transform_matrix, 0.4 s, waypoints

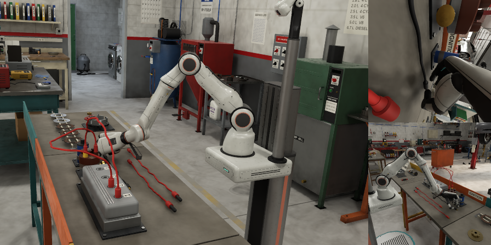R 617 -414 899, -3 -82 -57, 100 0 -5, 18, tips 24 39 155, 25 95 157, 9 62 105, -14 57 94, -31 56 84. Base. Camera 1099 1468 1622, -43 -86 -26, -90 43 6
matrix: -0.042 0.999 -0.035 0.617 0.571 -0.005 -0.821 -0.414 -0.820 -0.054 -0.570 0.899; gripper: 0.018; thumb: 0.024 0.039 0.155; index: 0.025 0.095 0.157; middle: 0.009 0.062 0.105; ring: -0.014 0.057 0.094; little: -0.031 0.056 0.084
base: 0.000 0.000 0.000

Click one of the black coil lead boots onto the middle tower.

matrix: -0.044 0.998 -0.035 0.618 0.577 -0.003 -0.817 -0.417 -0.816 -0.056 -0.576 0.887; gripper: 0.017; index: 0.024 0.094 0.156; little: -0.030 0.056 0.084
